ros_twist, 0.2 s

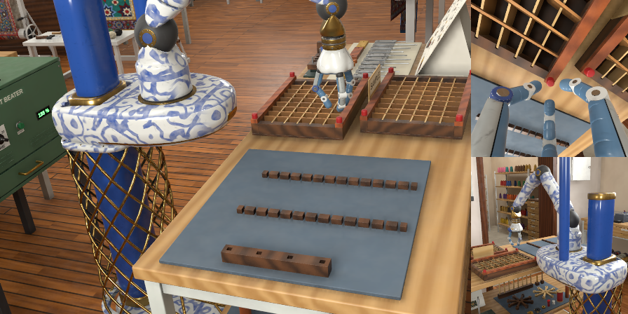R 502 91 103, 1 1 -100, 100 -1 1, 31, tips 0 -22 147, 23 13 148, -19 11 146. Base. Camera 856 -1296 671, -39 81 -44, 92 37 -12

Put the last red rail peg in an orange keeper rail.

twist: {linear: {x: -0.085, y: -0.018, z: 0.155}, angular: {x: 0.00, y: 0.00, z: 0.00}}
gripper: {position: 0.048}
thumb: {thumb_x: 0.000, thumb_y: -0.058, thumb_z: 0.004}
index: {index_x: 0.047, index_y: 0.027, index_z: 0.000}
middle: {middle_x: -0.052, middle_y: 0.029, middle_z: -0.002}
cmd_vel: {linear: {x: 0.000, y: 0.000}, angular: {z: 0.00}}
